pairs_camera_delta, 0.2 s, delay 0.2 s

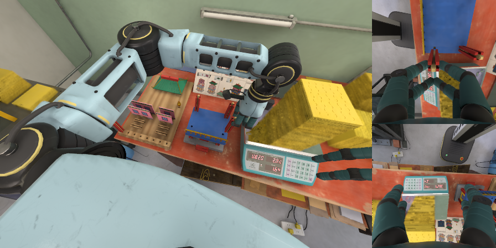R 360 106 261, 0 50 87, -98 -19 11, 112, tips 19 -66 131, 19 66 131, -19 66 131, -19 -66 131. L 195 -12 452, 0 50 87, 28 -83 48, 13, tips 19 14 130, 19 -15 131, -19 -6 127, -19 5 127. Base. Head 25 60. Camera 1475, 0 -50 -87

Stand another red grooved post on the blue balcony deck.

R: position x=-1 y=-1 z=+0 thumb thumb_x=+0 thumb_y=+0 thumb_z=+0 index index_x=+0 index_y=+0 index_z=+0 middle middle_x=+0 middle_y=+0 middle_z=+0 ring ring_x=+0 ring_y=+0 ring_z=+0 | L: position x=+4 y=+9 z=+15 rotation rx=+0.1 ry=+0.6 rz=-0.3 grip=-13 thumb thumb_x=+0 thumb_y=-15 thumb_z=-7 index index_x=+0 index_y=+25 index_z=-12 middle middle_x=+0 middle_y=+13 middle_z=-7 ring ring_x=+0 ring_y=-13 ring_z=-7 | base forward=+0 left=+0 turn_left=+0.0
